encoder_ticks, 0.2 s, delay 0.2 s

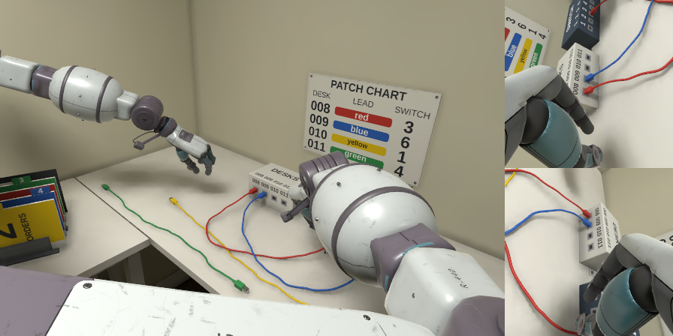R joints 90 30 -91 98 59 -40 -12, 735 89 116, 41 -2 -91, 16 99 5, 9, tips 22 37 153, 24 78 155, 8 55 93. L joints 28 89 -34 112 70 -25 -22, 604 513 113, 34 26 -90, -69 72 -5, 9, tips 22 -38 153, 23 -79 155, 9 -55 93. Torso joints 530. Base. Camera 246 -437 611, 45 78 -44, 87 -50 1
3073,2388,1017,3158,2722,1591,1915,9,22,37,153,24,78,155,8,55,93,2369,3060,1657,3324,2844,1763,1797,9,22,-38,153,23,-79,155,9,-55,93,530,0,0,2048

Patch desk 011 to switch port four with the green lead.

3014,2387,1059,3288,2462,1405,2244,8,22,38,153,24,78,155,8,55,93,2488,3198,1421,3400,2468,1827,2316,8,22,-38,153,23,-78,155,9,-55,92,530,0,0,2048
